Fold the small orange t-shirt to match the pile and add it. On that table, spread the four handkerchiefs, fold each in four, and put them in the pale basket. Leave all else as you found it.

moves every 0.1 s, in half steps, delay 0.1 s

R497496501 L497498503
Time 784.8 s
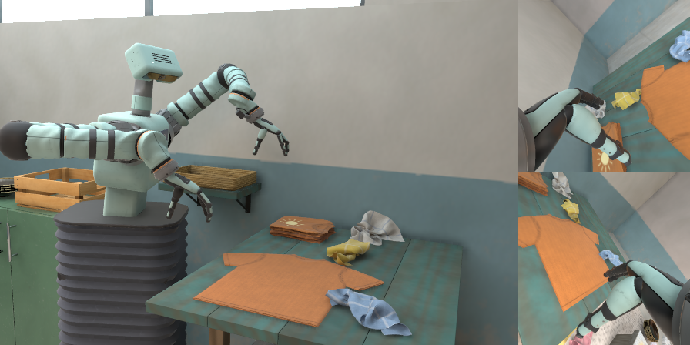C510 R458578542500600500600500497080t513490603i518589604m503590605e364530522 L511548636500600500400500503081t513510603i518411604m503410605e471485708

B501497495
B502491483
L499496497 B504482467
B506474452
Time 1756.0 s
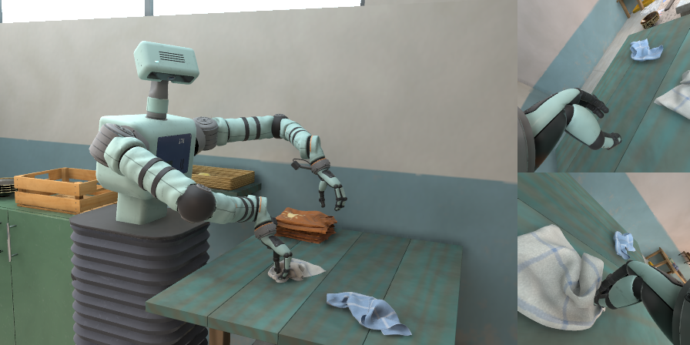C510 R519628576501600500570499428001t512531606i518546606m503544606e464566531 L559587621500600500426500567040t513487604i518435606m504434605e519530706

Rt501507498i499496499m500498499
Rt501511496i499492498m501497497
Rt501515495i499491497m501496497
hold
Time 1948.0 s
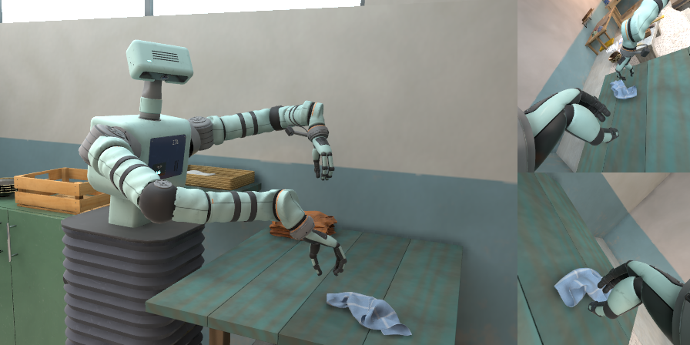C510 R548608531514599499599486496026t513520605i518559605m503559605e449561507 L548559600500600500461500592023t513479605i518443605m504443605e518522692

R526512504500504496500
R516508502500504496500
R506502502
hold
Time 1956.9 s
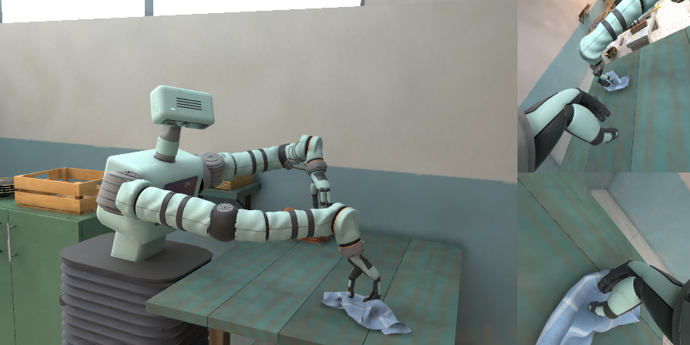C510 R567625534478597509590524464024t513521605i518558605m503558605e481577529 L548586600500600500461500592023t513479605i518443605m504443605e526557693

R490496503t500506500i500494500m500495500
R490496503t500505500i500494500m500495500
R491496501t500504500i500494500m500495500
R490496503501500503500t500505500i500494500m500494500
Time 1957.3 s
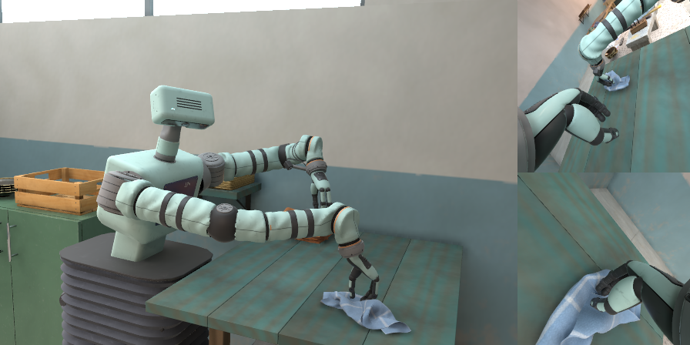C510 R566625534477597509590525464010t513528605i518550606m503551606e480577528 L548586600500600500461500592023t513479605i518443605m504443605e526557693

R490498503t500505500i500494500m500494500
R490498503t500505500i500494500m500494500
R491496501501500503500t500505500i500493499m500494500
R491496501t500505500i500493498m500494500
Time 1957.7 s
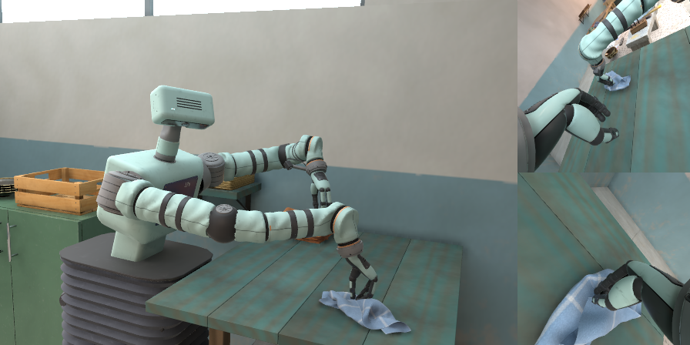C510 R565625535475596510590527465000t513533605i518543606m503544606e480577528 L548586600500600500461500592023t513479605i518443605m504443605e526557693

Rt500506499m500494499
Rt500507499
Rt500506498i499495498m500498499
Rt501511496i499493497m500497498
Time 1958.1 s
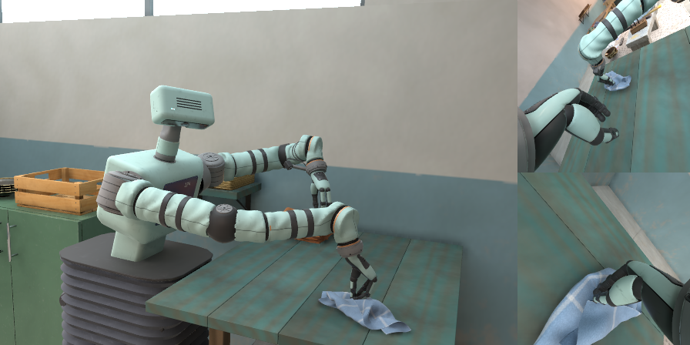C510 R565625535475596510589527465000t512535605i518542605m503540606e480577528 L548586600500600500461500592023t513479605i518443605m504443605e526557693

Rt501511496i499492497
hold
hold
Rt501510497m501497499
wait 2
R494492500499494497500i498493497
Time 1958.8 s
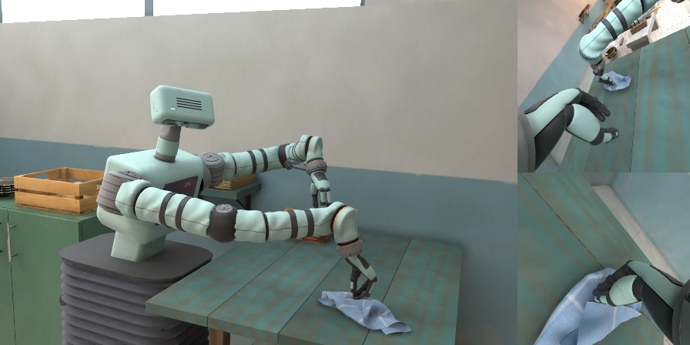C510 R565625535474596510589527465000t512536605i519541605m504539606e480577528 L548586600500600500461500592023t513479605i518443605m504443605e526557693

R491486501498488493500t501507498i499496499m500500499
R489480500497480490500t501496500i500506501m500510501
R489476500498476489500t501486499i500515500m500516500
R489480500500474489500t500484499i500517500m500517500e485500473
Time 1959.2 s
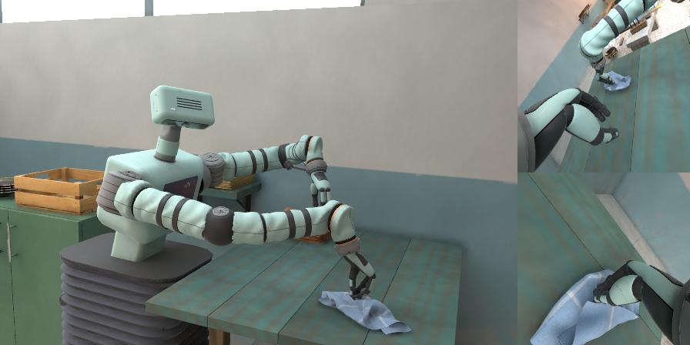C510 R564622535479598505594522475000t512534605i519543606m504545606e477578521 L548586600500600500461500592023t513479605i518443605m504443605e526557693

R489488500500472489500t500487499i499514499m500512499
R491492501501472492500t500493500
R491496501502472494500
R492496499503472493500
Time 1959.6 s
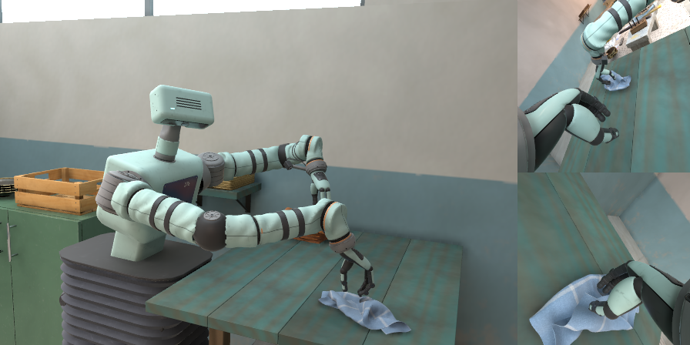C510 R562620535485599502599515496027t513519604i518559605m503559605e474580516 L548586600500600500461500592023t513479605i518443605m504443605e526556693

R491494501503472493500
R491496501502472494500
R492496499502472494500
R491496501502472494500
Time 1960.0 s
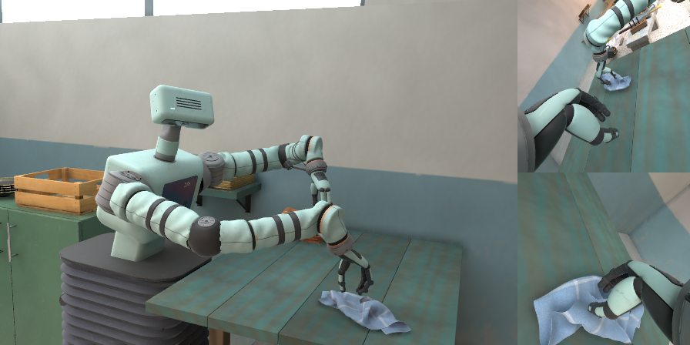C510 R561620535490600500598510518028t513519605i518560605m503560605e471582513 L548586600500600500461500592023t513479605i518443605m504443605e526556693

R491496501503472493500
R491496501503472493500
R491496501502472494500
R492496499504472495500
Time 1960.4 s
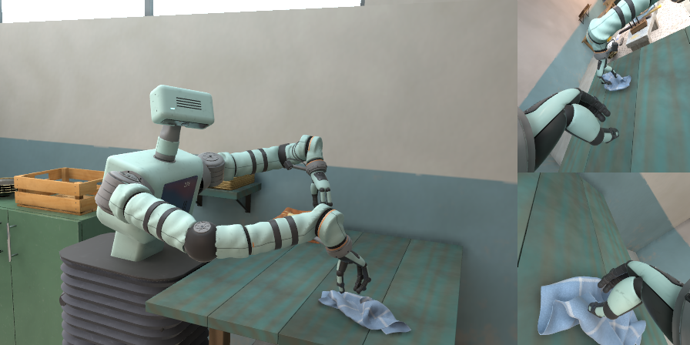C510 R560620535495600500592504539028t513519605i518560605m503560605e470584512 L548586600500600500461500592023t513479605i518443605m504443605e526556693

R492496499502472494500
R493496502503472493500
R492498503503472493500
R490498503502472494500
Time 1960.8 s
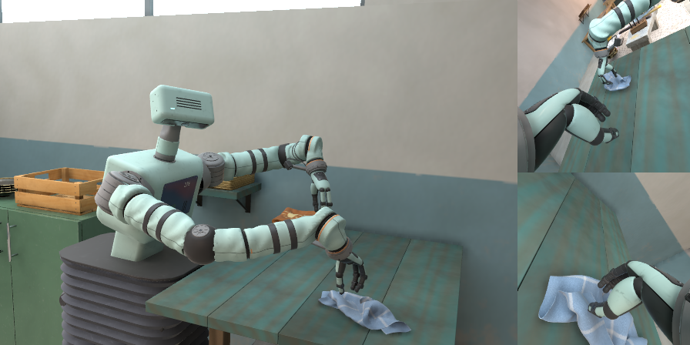C510 R560620535500600502581499558028t513519605i518560605m503560605e470586512 L548586600500600500461500592023t513479605i518443605m504443605e526556693

R491496501502474494500
R494496500502478494500
R496496500501484496500
hold
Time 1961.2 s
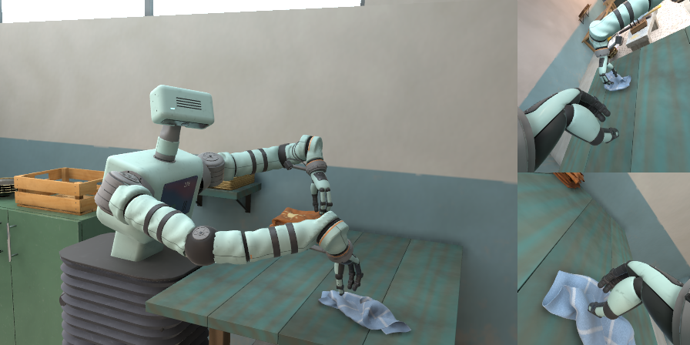C510 R559620535504600504569495572028t513519605i518560605m503560605e471586514 L548586600500600500461500592023t513479605i518443605m504443605e526556693

hold
R496496500500500500500
hold
hold
R493494506494498504500
